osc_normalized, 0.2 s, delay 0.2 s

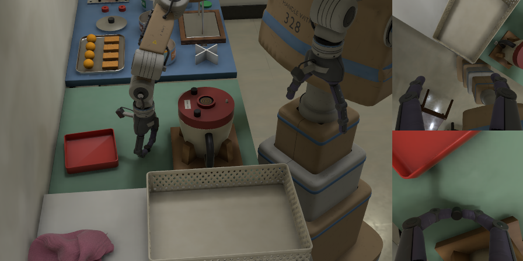R 477 -237 17, 0 0 -100, -87 -49 0, 13, tips 0 -17 130, 0 13 130. L 332 223 381, 0 0 -100, 0 -100 0, 126, tips 0 75 146, 0 -74 147. Base. Camera 1102 774 1103, -47 -59 -65, -78 63 0

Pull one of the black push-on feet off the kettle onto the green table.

[0.000, -0.001, -0.004, 0.000, 0.000, 0.000, 1.00, 0.000, 0.000, 0.000, 0.000, 0.000, 0.000, 0.000, 0.000, 0.000, 0.000, 0.000, 0.000, -1.00, 0.000, 0.000, 0.000, 0.000, 0.000, 0.000, 0.000, 0.000, 0.000]
